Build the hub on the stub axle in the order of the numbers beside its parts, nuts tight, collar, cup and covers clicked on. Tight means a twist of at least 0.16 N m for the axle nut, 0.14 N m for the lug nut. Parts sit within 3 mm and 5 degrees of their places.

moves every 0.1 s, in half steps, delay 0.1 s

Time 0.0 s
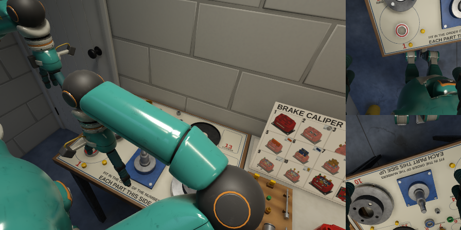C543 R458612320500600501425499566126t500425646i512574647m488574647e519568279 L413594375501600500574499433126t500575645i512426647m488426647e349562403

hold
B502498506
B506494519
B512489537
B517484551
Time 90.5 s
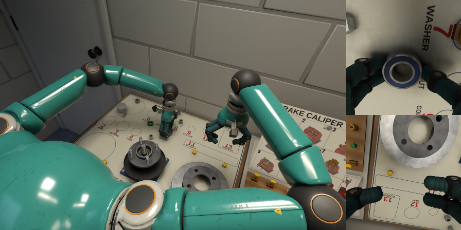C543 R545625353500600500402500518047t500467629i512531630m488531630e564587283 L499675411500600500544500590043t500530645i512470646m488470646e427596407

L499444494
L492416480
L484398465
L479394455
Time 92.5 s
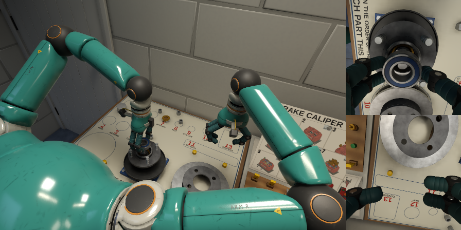C543 R545625353500600500402500518047t500467629i512531630m488531630e564587283 L477639362499600500544500590043t500530645i512470646m488470646e414562399

L500534500
L500528500e506504499
L500520500e504500498
L500510500e503502501
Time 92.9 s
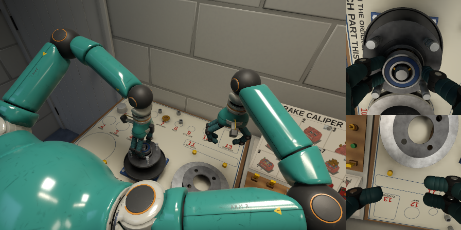C543 R545625353500600500402500518047t500467629i512531630m488531630e564587283 L477645362499600500544500590043t500530645i512470646m488470646e416565400

hold
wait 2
L500500500t500484496i500514497m500514497
Lt500494499i500505499m500505499
L500498500t500501500i500499500m500499500
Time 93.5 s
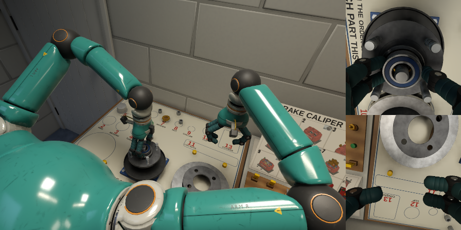C543 R545625353500600500402500518047t500467629i512531630m488531630e564587283 L477646362499600500544501590043t500530645i512470646m488470646e417565400

L500496500t500502500i500498500m500498500
L500484500501500497500t500503500i500497500m500497500
L501474502t500492498i500506499m500505499
L501478502t500474491i500520495m500520495
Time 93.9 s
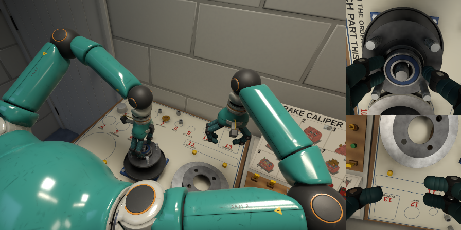C543 R545625353500600500402500518047t500467629i512531630m488531630e564587283 L477645362500600500544500590048t500533646i512468646m488468646e416564400

Lt500459481i500532489m500532489
L500498500t500502502i500499501m500499501
Lt500509507i500496504m500497504
Lt500508507i500497503m500495504
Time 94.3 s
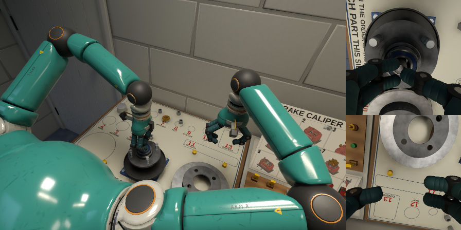C543 R545625353500600500402500518047t500467629i512531630m488531630e564587283 L477641362500600500543500590000t500505636i512487642m488490640e415563399

Lt500481492i500516495m500516495
Lt500501501i500501501m500500501
Lt500497500i500503500m500502500
Lt500506504i500497502m500494503
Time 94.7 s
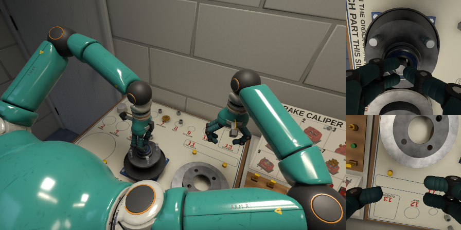C543 R545625353500600500402500518047t500467629i512531630m488531630e564587283 L477641362500600500544500590002t500508641i512488644m488490643e415563399

Lt500500501i500500501m500499501
L500512500m500500501
L500524500t500498500i500501500m500502500
L500528500t500499500m500501500
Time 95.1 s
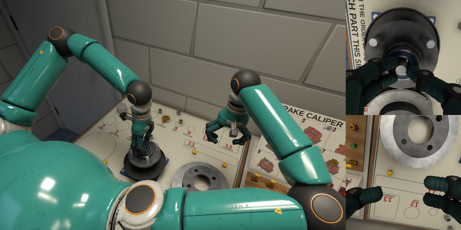C543 R545625353500600500402500518047t500467629i512531630m488531630e564587283 L477642362500600500544500590011t500513644i512485646m488485645e415563399

L499532498t500502502i500499501m500498501
L500536500t500502501
L500542500i500498502
hold
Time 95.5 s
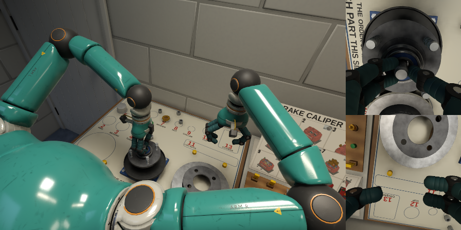C543 R545625352500600500402500518047t500467629i512531630m488531630e564587283 L477645362501600501544499590010t500514644i512486644m488487645e416564400

L501530502
hold
hold
hold
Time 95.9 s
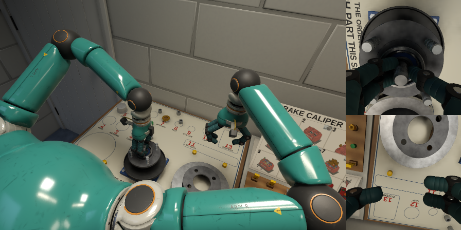C543 R545625352500600500402500518047t500467629i512531630m488531630e564587283 L477647362501600500544499590010t500513644i512486645m488486645e417566400

R490510523500502500500 L500508500
R473522548500504500500 L500496500m500498501
R458534571500506500500 L500488500t500500501i500499500m500499500
R448540586500508500500 L500480500t500499499
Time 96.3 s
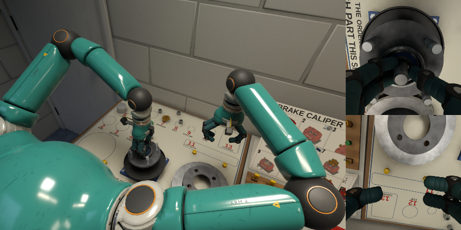C543 R542627357500600500402500520047t500467629i512531630m488531630e565588289 L477647362500600500544500590013t500514645i512485646m488485646e417566400

R442542591500508500500 L499462503t500501499i500499499m500499499
R443544593499508498500 L493446508t500499499i500501500m500501500
R443546593502510499500e474518602 L472444533t500500499i500499500m500499500
R442544591502510499500e467516596 L450452560t500510501i500491501m500491501
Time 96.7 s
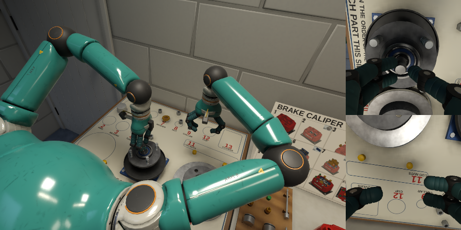C543 R532635374500600499403500525047t500467629i512531630m488531630e563592312 L477641363500600500544500590013t500515644i512484645m488485645e414562400

R443544593502508499500e460520596 L434468577t500513501i500490501m500489501
R443544593502508499500e453522592 L426484584i500491501m500490501e401506531
R444544592502508499500e447524589 L426492586t500506501e400510525
R443542590502508499500e440524583 L427490585i500497500
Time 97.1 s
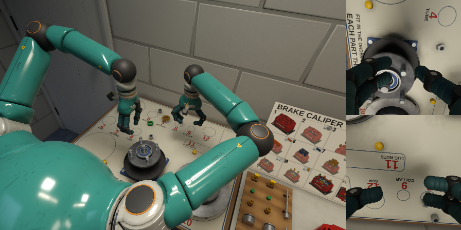C543 R519645395500600499405500532047t500467629i512531630m488531630e554597334 L465632376501600500544500590030t500524645i512477646m488477646e394562406

R442544591500508500500e430526582 L427492585t500502500
R442544591502508499500e423522577 L427492585t500501500
R443544590502508499500e416524569 L426492586m500499500
R447540584503508501500e412522564 L426490586
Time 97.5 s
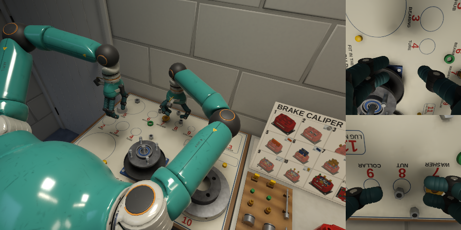C543 R505656418500600499408500538047t500467629i512531630m488531630e538602353 L446630398501600500543500590038t500528645i512473646m488474646e372566409

R458534567502506499500 L427490585
R471522549502504499500 L429490584
R484512526 L429490584
L433490580
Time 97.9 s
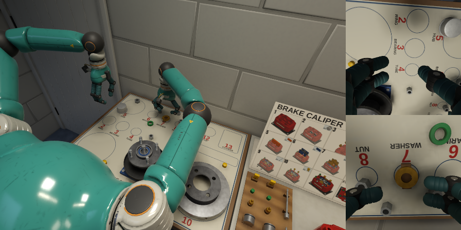C543 R495663434500600499410500543047t500467629i512531630m488531630e520606364 L429627417500600500543500590038t500528645i512473646m488473646e355572408

L446492564500500500500
L462496545
L481498524
hold
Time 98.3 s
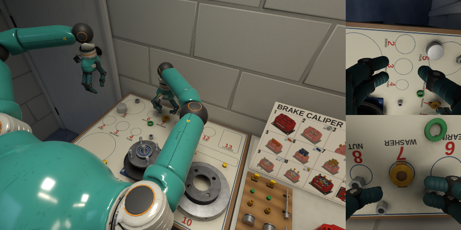C543 R495664435500600500410500543047t500467629i512531630m488531630e519606364 L418626431501600500543500590038t500528645i512473646m488473646e347576406

hold
hold
hold
hold
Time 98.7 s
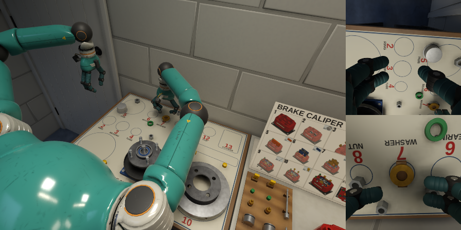C543 R495664435500600500410500543047t500467629i512531630m488531630e519606364 L416626432500600500543500590038t500528645i512473646m488473646e347576406

R501500502
hold
hold
hold
R503526501500502500500
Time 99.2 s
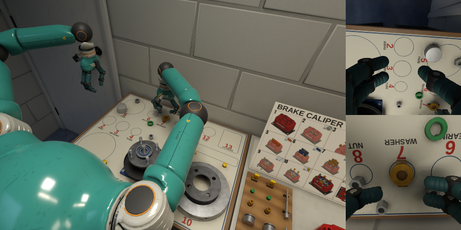C543 R495664435500600500410500543047t500467629i512531630m488531630e519607365 L416626432500600500543500590038t500528645i512473646m488473646e347576406

R504552500
R504560500
R501548502t500503500i500496500m500496500
R500530500t500504500i500495500m500495500
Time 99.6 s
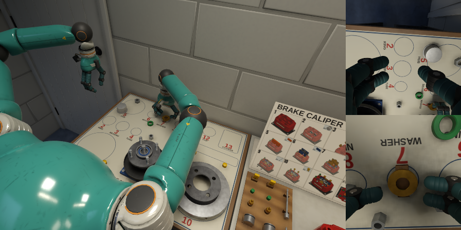C543 R496674435500600500410500544047t500467629i512531630m488531630e519611365 L416626432500600500543500590038t500528645i512473646m488473646e347576406

hold
R500502500t500506500i500495500m500495500
Ri500495500m500495500
Rm500495500
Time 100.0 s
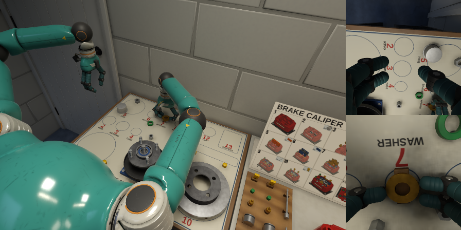C543 R495676435500600500410500544036t500472629i512526630m488525630e519614365 L416626432500600500543500590038t500528645i512473646m488473646e347576406

Rt500501500i500496500m500498500
Rt500500499i500499499m500499499
Rt500502498i500498499m500498499
Rt500504498i500497499m500497499
Ri500497499m500497499
Rt500506499i500495499m500495499
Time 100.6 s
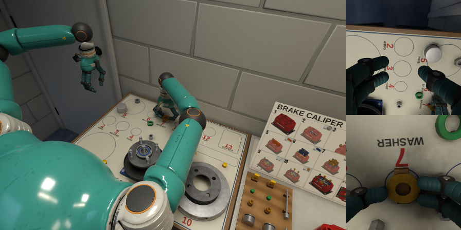C543 R495676435500600500410500544034t500473629i512524630m488524630e518614365 L416626432500600500543500590038t500528645i512473646m488473646e347576406

Rt500506498
R499496498
R499474494m500495498
R495444487
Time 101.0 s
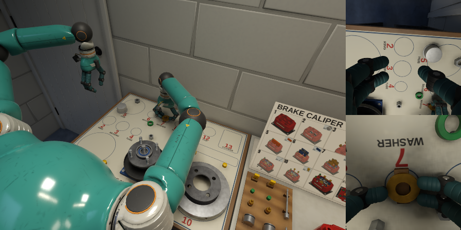C543 R495676435500600500410500544033t500473630i512524631m488523631e519613364 L416626432500600500543500590038t500528645i512473646m488473646e347576406

R489422463e539452480
R483414437e554444470
R480412423
R477416417498498501500
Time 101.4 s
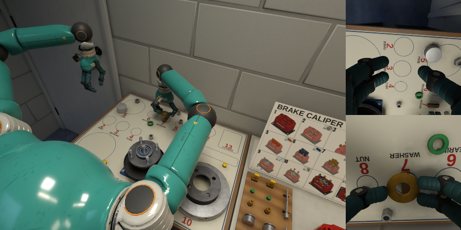C543 R493661427500600501410500544033t500473630i512523631m488523631e527604360 L416626432500600500543500590038t500528645i512473646m488473646e347576406

R476422411
R472434404
R470452396e539470462
R468470388e538472460
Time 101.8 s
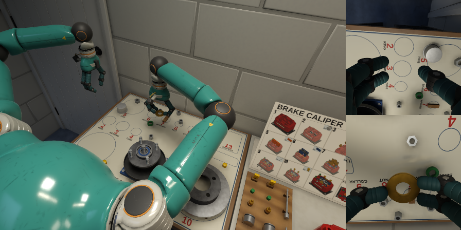C543 R488644407500600501410500543033t500473630i512523631m488523631e537596352 L416626432500600500543500590038t500528645i512473646m488473646e347576406

R468484386498498501500
R467494384
R467500384
R468500391500500500500
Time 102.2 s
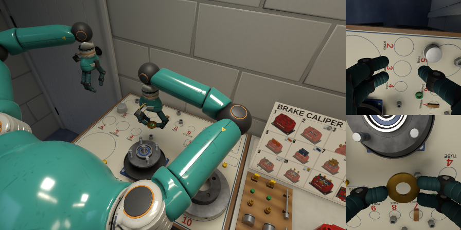C543 R481640382500600501409500542033t500473630i512523631m488523631e544591344 L416626432500600500543500590038t500528645i512473646m488473646e347576406

R474500412e506482486
R481500438
R490500467
hold
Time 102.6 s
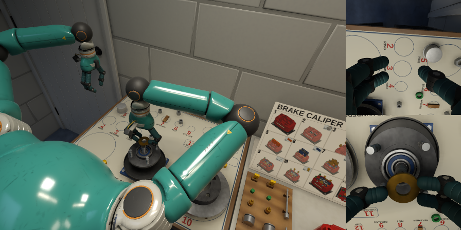C543 R475640362500600501409500542033t500473630i512523631m488523631e546588341 L416626432500600500543500590038t500528645i512473646m488473646e347576406

R498500501498498501500
hold
R500500500
R502502499
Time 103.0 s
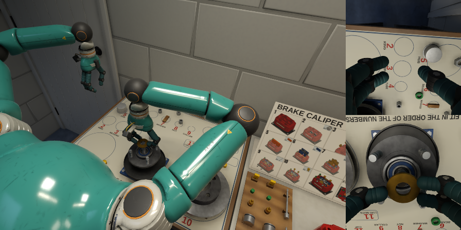C543 R475640361500600500409500541033t500473630i512523631m488523631e546588341 L416626432500600500543500590038t500528645i512473646m488473646e347576406

R502514499502500499500
R503526496504500498500
R503534496504500498500
R502538499
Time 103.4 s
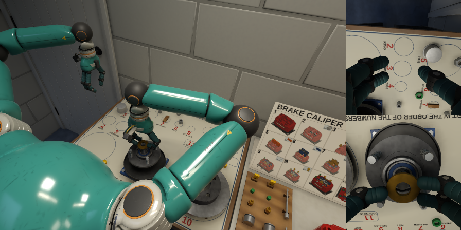C543 R475643360501600501409500541033t500473630i512523631m488523631e547590341 L416626432500600500543500590038t500528645i512473646m488473646e347576406

R500534500
R500526500
R500514500
hold
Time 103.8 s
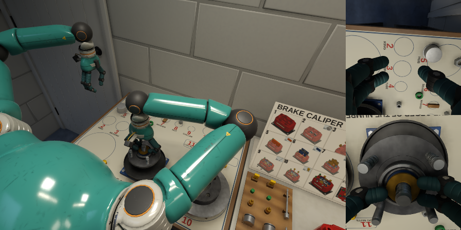C543 R475650360501600502409500541033t500473630i512523631m488523631e547594342 L416626432500600500543500590038t500528645i512473646m488473646e347576406

hold
R500500500t500503499i500497499m500497499 L516516517500486500500
R500500500500498500500t500500499i500499500m500499500 L535532536500468500500e541496517
R501500502t500498500i500502500m500502500 L551548555500454500500
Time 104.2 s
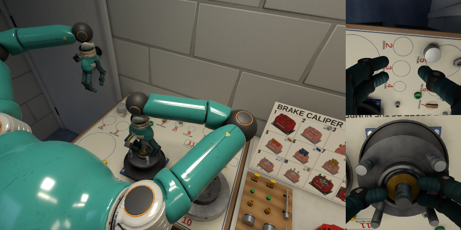C543 R475650360501600502409500541033t500473630i512523631m488523631e547594342 L417626433500600500542500591038t500528645i512473646m488473646e348576407

Rt500497500i500503500m500503500 L562556567500444500500
R500498500t500496500i500506500m500506500 L567564571500438500500
R500494500i500506500m500506500 L568564570502436499500
R502470499i500504500 L568564570502436499500
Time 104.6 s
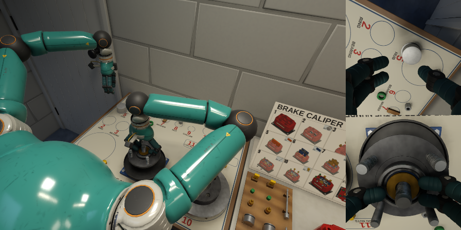C543 R475650360501600502409500540037t500471630i512525631m488525631e547594342 L429637446500600499506501600038t500528645i512473646m488473646e364578414

R511444499t500503500i500499500m500499500 L569564572502436499500
R543434496i500497500 L568564573502438499500
R579438491498500501500e550474418 L566562569502440499500
R606456487e560490394 L554550555502452499500
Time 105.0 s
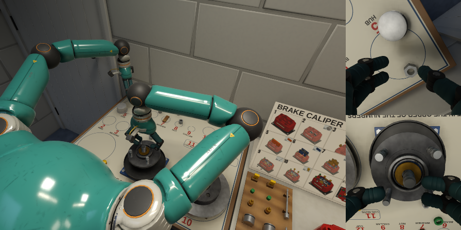C543 R479640360501600502409500541040t500471630i512528631m488528631e550589337 L445654463500600499453500588038t500528645i512473646m488473646e386587419

R617474486498500501500e558500382 L538534539502466499500
R619482485m500499500 L517516520502482499500
R619482485498500501500 L505506506
R619482485
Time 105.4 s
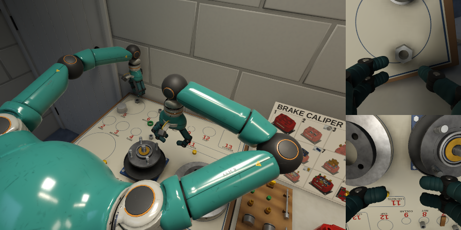C543 R504633357500600502409499541038t500472630i512526631m488527631e562588311 L454662472500600500431500572038t500528645i512473646m488473646e402596418

R621482486497502499500
R620482487
R612484486
R591486489500500500500
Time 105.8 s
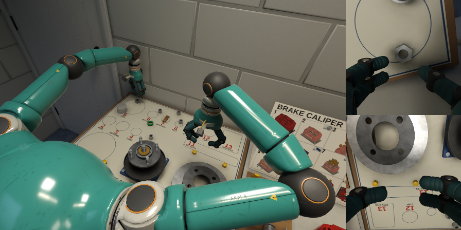C543 R531629354499600500409499542037t500472630i512526631m488526631e565589291 L454662472500600500431500572038t500528645i512473646m488473646e402596418

R566490493
R532494497
R507498501499500498500
hold
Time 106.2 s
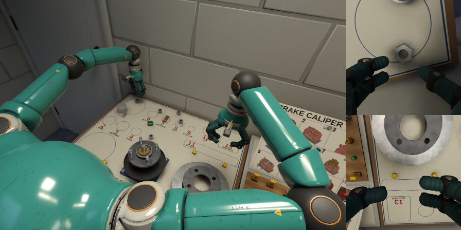C543 R546626353499600500409499542037t500472630i512526631m488526631e565589284 L454662472500600500431500572038t500528645i512473646m488473646e402596418

hold
L495516496499500503500
L492532493
L493540495
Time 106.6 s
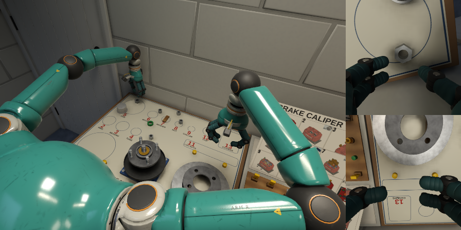C543 R546626353500600500409500542037t500472630i512526631m488526631e565589284 L454662472500600500431500572038t500528645i512473646m488473646e402597418

R500500500 L496540497500502500500
L497540499
L500534500t500496500i500504500m500504500
L500520500t500495500
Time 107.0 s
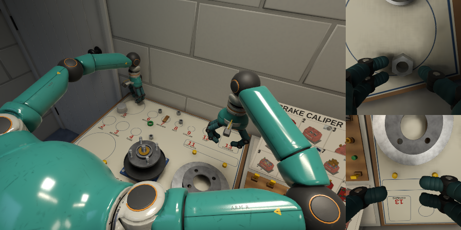C543 R546626353500600500409500542037t500472630i512526631m488526631e565589284 L452672471499600500432499573038t500528645i512473646m488473646e400600419

L500508500i500504500m500505500
L500502500t500495500i500504500m500505500
Lt500495500i500504500m500505500
Lt500498500i500504500m500500501
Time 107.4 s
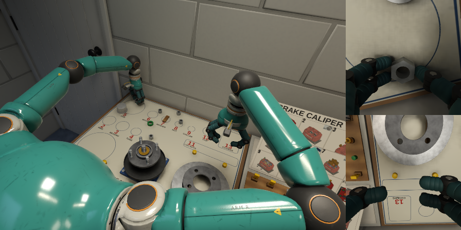C543 R546626353500600500409500542037t500472630i512526631m488526631e565589284 L452675471499600500432499573029t500523645i512477646m488478646e400602419

Lt500499500i500500501m500501500
Lt500495498i500503499m500505498
Lt500490497i500507498m500509497
hold
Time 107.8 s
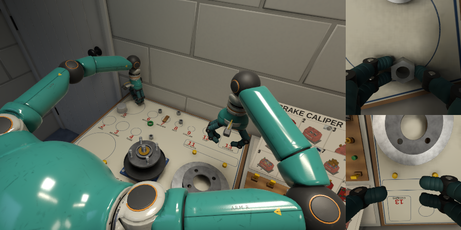C543 R546626353500600500409500542037t500472630i512526631m488526631e565589284 L452675471499600500432499573027t500522646i512478647m488478647e400602419

hold
L502474495t500491497m500509498
L505448484
L511432456
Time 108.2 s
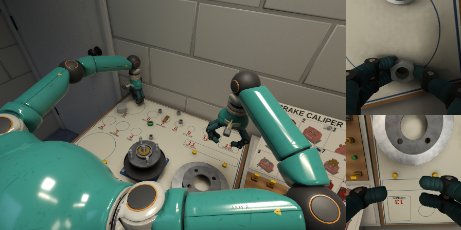C543 R546626353500600500409500542037t500472630i512526631m488526631e565589284 L452674471499600500432499573024t500520645i512481646m488479647e400601419

Re500500500 L514430427e465430493
L517430412m500509497
L517436408498498501500t500489496i500506498m500510497
L519436407t500488496i500507498m500511497
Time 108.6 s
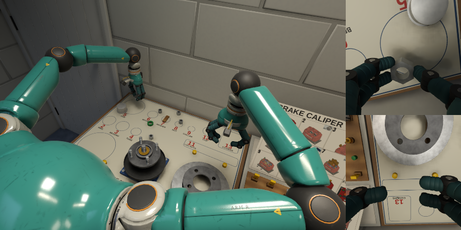C543 R546626353500600500409500542037t500472630i512526631m488526631e565589284 L455659459499600501432499573023t500520645i512481646m488479647e393587418

L520436408m500512496
L521440406t500488496
L521448401
L521458399
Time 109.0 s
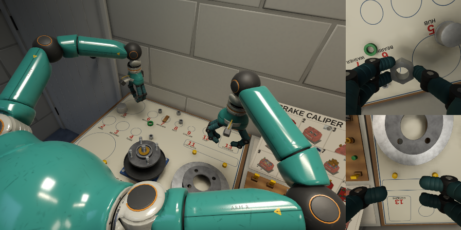C543 R546626353500600500409500542037t500472630i512526631m488526631e565589284 L460644436499600500431499573023t500520645i512482646m488479647e390576414

L524468395
L523482393e520464478
L523492389498498501500t500490496i500505498m500511496
L523496389t500491497i500504499m500510497
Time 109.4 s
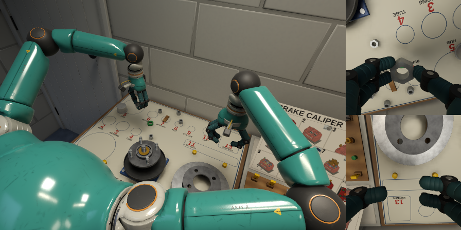C543 R546626353500600500409500542037t500472630i512526631m488526631e565589284 L466636413499600500431499573023t500520645i512482646m488479647e392568410

L523500389t500492497m500509497
L526500390t500490497m500510497
L523500389500500500500t500492497m500509497
L522500391
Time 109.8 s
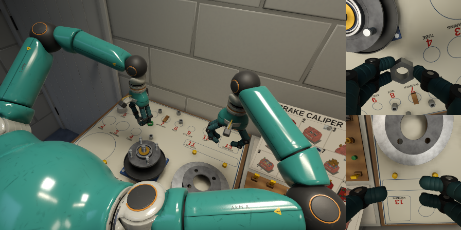C543 R546626353500600500409500542037t500472630i512526631m488526631e565589284 L471636388499600500431500572023t500520645i512481646m488479647e400562405

L522500396
L518500418t500491497
L512500444
L506500472t500492497
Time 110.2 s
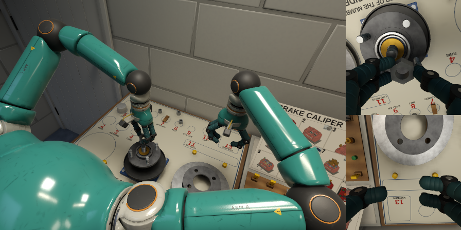C543 R546626353500600500409500542037t500472630i512526631m488526631e565589284 L476636365499600500431499572023t500520645i512481646m488479647e411558397

hold
L500500500
hold
hold
L497510499499510498500
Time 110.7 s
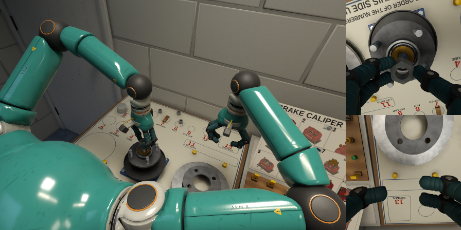C543 R546626353500600500409500542037t500472630i512526631m488526631e565589284 L477636362499600500431500572023t500520645i512481646m488479647e413557395

L496520500498518496500
L498526501501514497500
L500528500
L500528500
